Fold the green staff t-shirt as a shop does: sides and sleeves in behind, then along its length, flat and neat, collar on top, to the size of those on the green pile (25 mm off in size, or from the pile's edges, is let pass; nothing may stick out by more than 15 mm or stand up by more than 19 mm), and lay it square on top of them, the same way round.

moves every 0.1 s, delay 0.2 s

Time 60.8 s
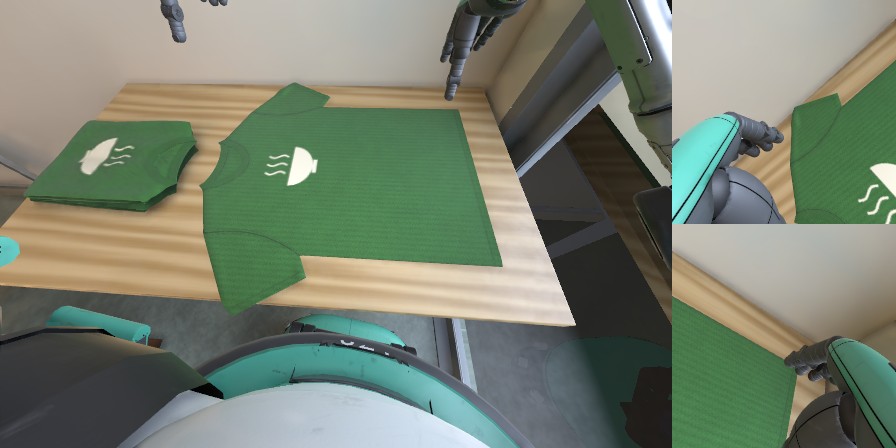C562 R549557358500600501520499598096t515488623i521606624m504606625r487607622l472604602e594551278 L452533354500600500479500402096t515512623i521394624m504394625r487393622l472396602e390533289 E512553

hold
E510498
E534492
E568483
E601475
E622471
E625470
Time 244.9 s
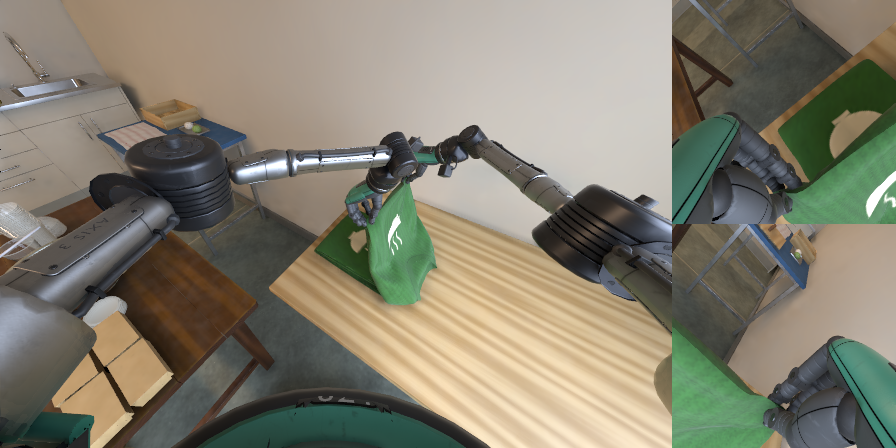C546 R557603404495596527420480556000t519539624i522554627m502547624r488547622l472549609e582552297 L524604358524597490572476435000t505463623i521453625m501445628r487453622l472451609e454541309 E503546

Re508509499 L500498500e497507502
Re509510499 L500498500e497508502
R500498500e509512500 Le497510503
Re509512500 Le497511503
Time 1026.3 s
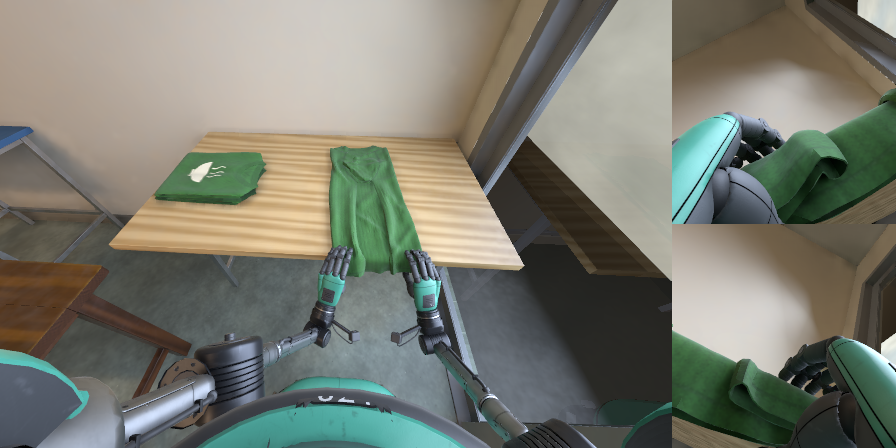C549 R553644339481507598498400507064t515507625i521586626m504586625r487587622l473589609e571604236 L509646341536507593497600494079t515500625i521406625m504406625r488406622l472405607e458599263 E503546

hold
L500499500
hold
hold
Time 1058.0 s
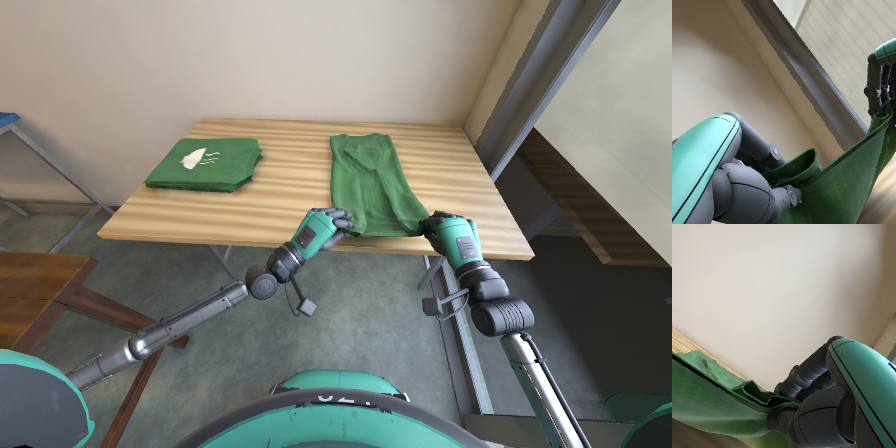C551 R552600332485563576491422562000t515539626i521554626m502550626r488547621l473548609e577596198 L509600331564552556463585463000t515461625i522448626m504449626r487453621l472451610e406594240 E503546

R500489501494500500500 L497493501493500507500e546517476
R499489502494500500500 L499492502493500507500
R499489502494500500500 L500491502493501506500
R500489502494500500500 L500489502493500506500
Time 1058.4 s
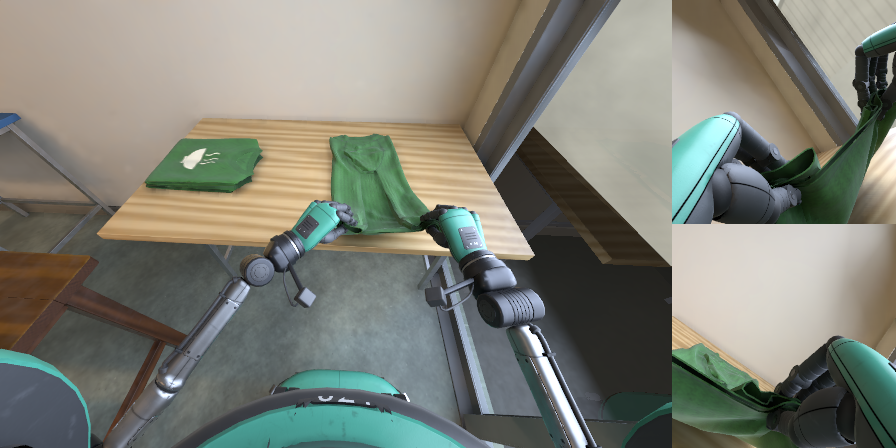C551 R551596333486569571491427568000t515539626i521554626m502550626r488547621l473548609e576598201 L508597332559563550455577455000t515461625i522448626m504449626r487453621l472451610e426603229 E503546

R500488502495500499500 L500488502494500506500
R500488501495500499500 L501488502494499505500e511503511
R500488501494500500500 L501488501494498505500e507502512
R500488502494500500500 L501487501495497505500e507502512
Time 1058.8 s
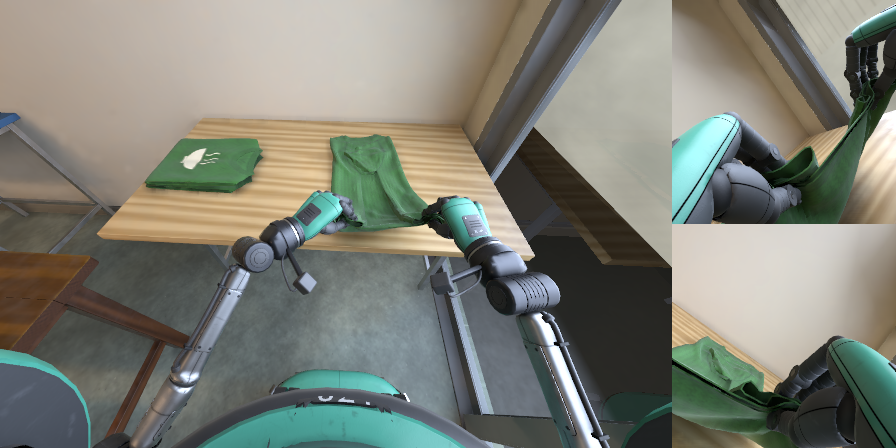C551 R551592333486574566491433574000t515539626i521554626m502550626r488547621l473548609e576599205 L508593332553572544449569449000t515460625i522448626m504449626r487453621l472451610e432605231 E503546

R500489502495500500500 L501486501495496504500e508501512
R499488501495501500500 L501485502495495504500e509501512
R500487501495501500500 L500485502495494504500e510501513
R499488502495500500500 L500485501496493503500e510501513
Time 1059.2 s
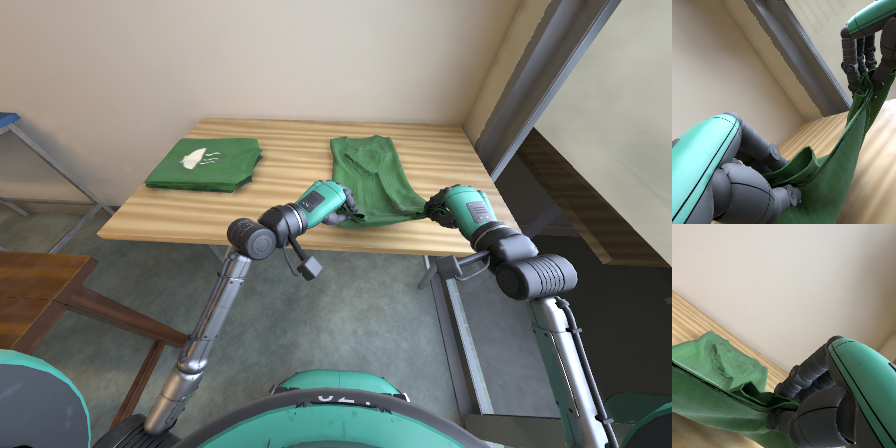C551 R551588334486579560491439579000t515539626i521554626m502550626r488547621l473548609e577601212 L508589333547579540448561441000t515460625i522448626m504449626r487453621l472451610e436605236 E503546

R500492501496500500500 L500490501497495502500e507501509
L500494501e503500504
L500498500e501499501
hold
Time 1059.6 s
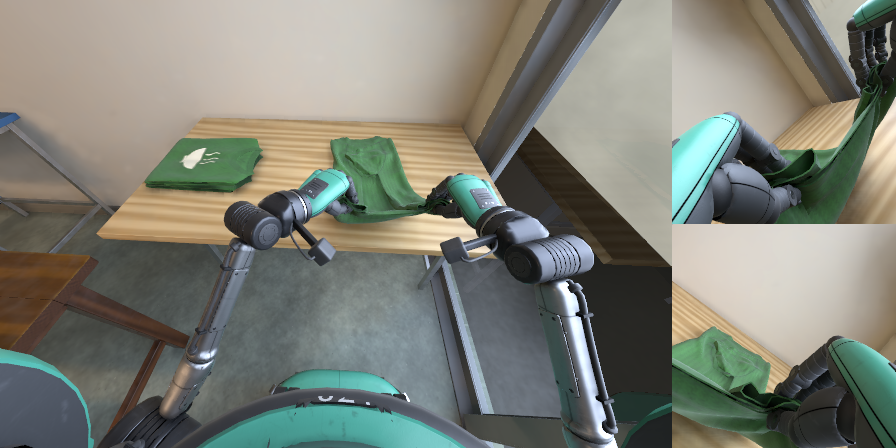C551 R551584334487583555492444582000t515539626i521554626m502550626r488547621l473548609e577602217 L508584333541582539450556434000t515460625i522448626m504449626r487453621l472451610e439605240 E503546

hold
hold
hold
hold
hold
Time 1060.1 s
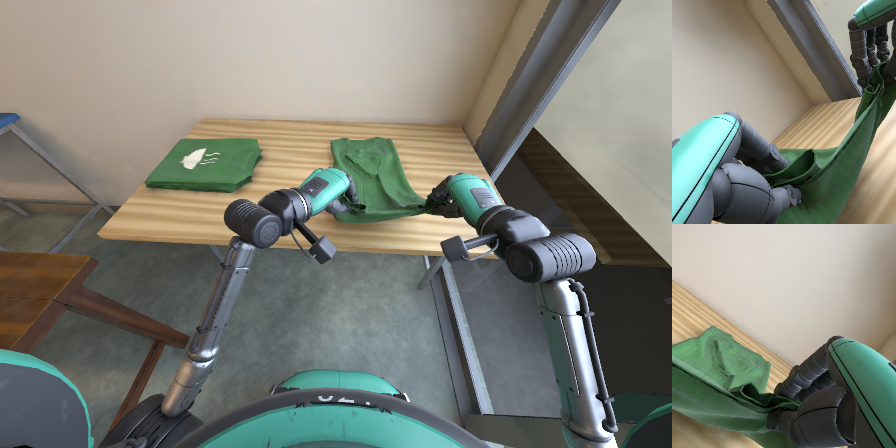C551 R551584334487583555492444582000t515539626i521554626m502550626r488547621l473548609e577602217 L508584333541582539450556434000t515460625i522448626m504449626r487453621l472451610e439605240 E503546

R500499500 L500500499500497500500e499500499
L500499499500495500500e498500499
R500499501 L500499499500494500500e500500498
L500499499500493500500e502501496
L501500498500492500500e505501495
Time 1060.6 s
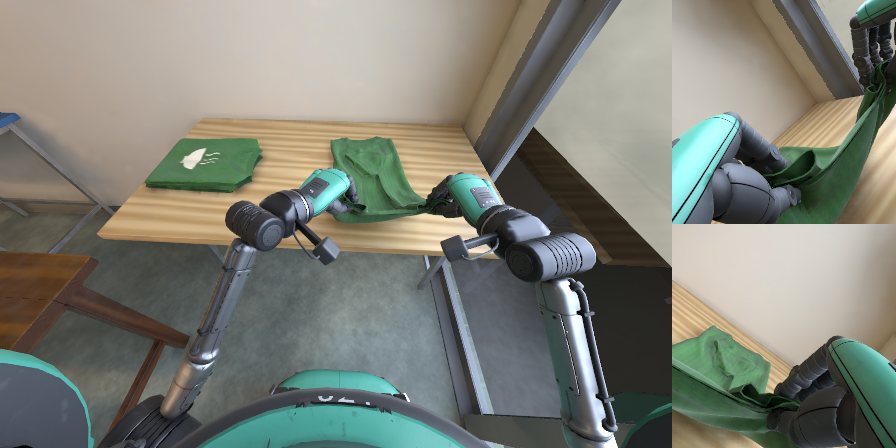C551 R551584334487583555492444582000t515539626i521553626m502550626r488547621l473548609e577602217 L508584333539582541453556432000t515460625i522448626m504449626r487453621l472451610e438605240 E503546

R500499501 L501500498500491500500e506501494
L501499499500491500500
R499499501 L500499499500491500500e507500495
L500499499500491501500e505500497
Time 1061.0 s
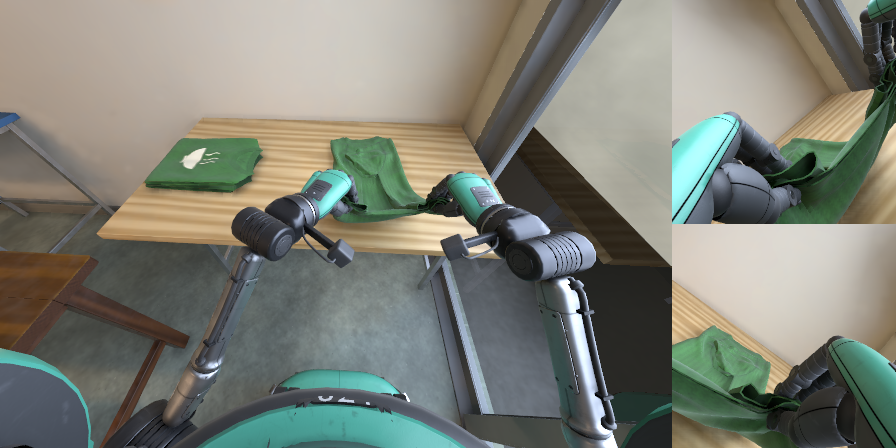C551 R551584334487583555492444582000t515539626i521553626m502550626r488547621l473548609e577602218 L508584333534582545462556427000t515460625i522448626m504449626r487453621l472451610e441606237 E503546

R500499501 L500499499500492501500i496527486e504500498
L501499499500493500500e504500499
L501500499500495500500
L500500499500497500500e500501501
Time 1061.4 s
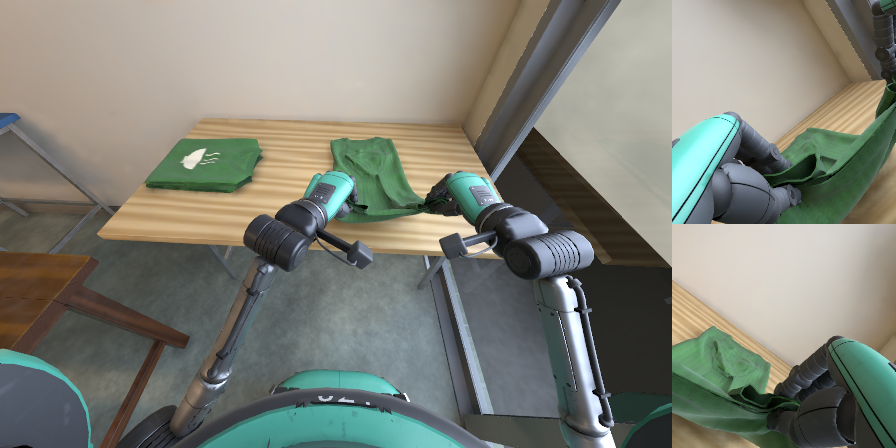C551 R551584335487583555492444582000t515539626i521553626m502550626r488547621l473548609e577602218 L508583333528582549470556423000t515460625i522448626m504449626r487453621l472451610e443606236 E503546

Le499500502
hold
hold
L500499500
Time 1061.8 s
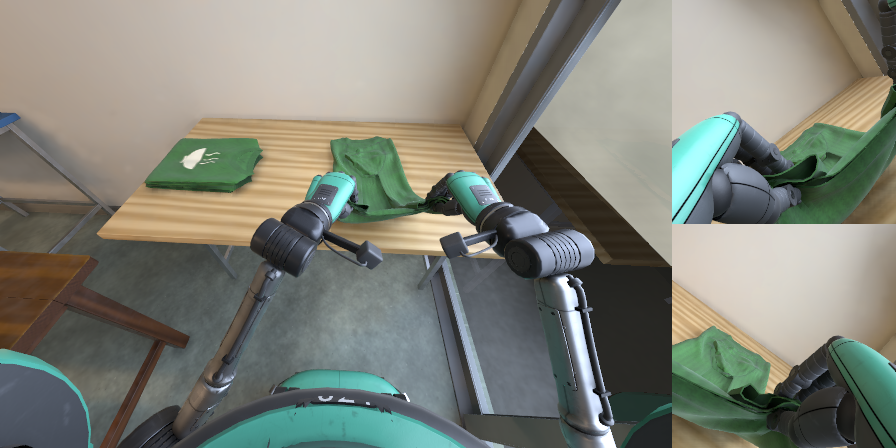C551 R551584335487583555492444582000t515539626i521553626m502550626r488547621l473548609e577602218 L508583333526583550473556422000t515460625i522448626m504449626r487453621l472451610e443606236 E503546

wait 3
R499498500 L500499500
R500493500e501494501 L500493500e502494498
R500484500e505484500 L500484499e504485496
R500475499e508475500 L500475499e505477495
